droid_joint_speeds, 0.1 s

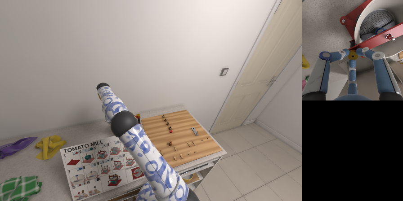R joints -35 48 -26 52 20 84 165, 602 239 1090, 0 1 -100, -87 -50 0, 20, tips 0 -18 145, 16 9 145, -16 9 145. Torso joints 579. Base. Camera 24 125 1621, 78 -24 -57, -30 -96 0

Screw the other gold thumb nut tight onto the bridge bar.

[0.06, 0.06, 0.07, -0.12, -0.05, 0.10, -0.32, 0.87, 0.000, -0.045, 0.020, 0.060, 0.035, 0.030, -0.052, 0.029, 0.026, 0.000, 0.000, 0.000, 0.00]
